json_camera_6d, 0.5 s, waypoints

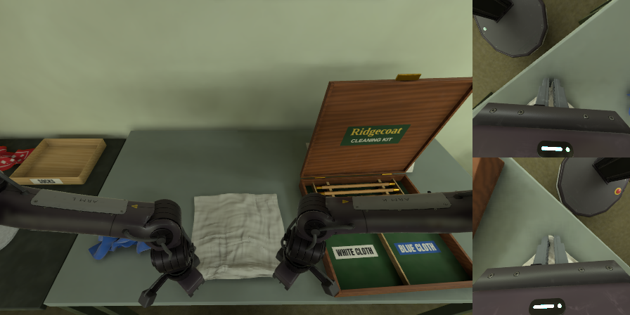R 143 330 623, -2 70 71, -70 50 -51, 9. L -131 341 613, 1 70 72, -75 -47 47, 7. Base. Head 0 46. Camera 690, 0 -70 -72
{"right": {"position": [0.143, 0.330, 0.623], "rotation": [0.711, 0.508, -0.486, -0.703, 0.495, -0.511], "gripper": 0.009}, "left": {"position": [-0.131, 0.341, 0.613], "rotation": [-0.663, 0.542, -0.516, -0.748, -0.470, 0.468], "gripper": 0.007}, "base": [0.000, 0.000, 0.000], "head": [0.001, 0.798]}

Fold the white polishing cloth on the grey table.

{"right": {"position": [0.147, 0.333, 0.626], "rotation": [0.708, 0.500, -0.498, -0.706, 0.503, -0.498], "gripper": 0.000}, "left": {"position": [-0.134, 0.343, 0.615], "rotation": [-0.663, 0.536, -0.523, -0.749, -0.473, 0.464], "gripper": 0.001}, "base": [0.000, 0.000, 0.000], "head": [-0.001, 0.798]}
